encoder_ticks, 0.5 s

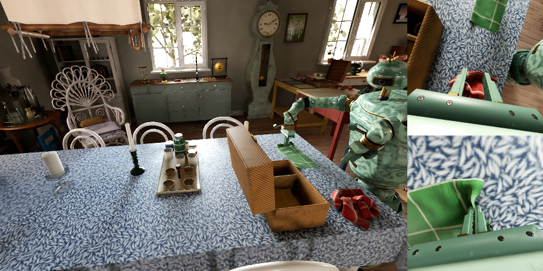R joints 93 45 -87 109 112 -102 83, 507 -185 13, 0 5 -100, 22 -98 -4, 2. L joints 116 92 -77 141 143 -96 12, 367 277 196, 16 -39 -91, -93 -38 0, 34. Torso joints 181. Base. Camera 857 1073 683, 16 -88 -44, -99 -17 -3
3104,2555,1058,3284,3320,887,2995,2,3366,3096,1168,3649,3680,955,2185,34,181,0,0,2048

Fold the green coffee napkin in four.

3132,2547,1056,3289,3358,866,3006,2,3366,3096,1168,3649,3681,955,2185,34,181,0,0,2048
